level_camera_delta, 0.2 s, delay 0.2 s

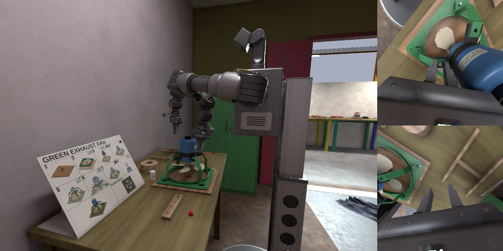R -89 237 1261, 0 100 0, -50 0 87, 36. L 64 297 1047, -14 99 -8, -94 -16 -30, 16. Base. Camera 459, 0 14 99, 100 0 0

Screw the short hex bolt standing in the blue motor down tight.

R500500500500500500500 L500500499501494500492 B500500500
